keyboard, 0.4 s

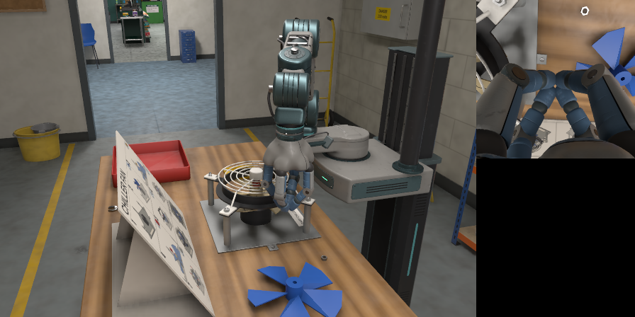R 107 457 842, 0 100 0, -42 0 -91, 4, tips 0 -12 157, 11 0 157, 0 11 157, -12 0 156. Base. Camera 597, 0 38 92, 100 1 0

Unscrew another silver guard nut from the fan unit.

> a50 r21 w13 e48 x4
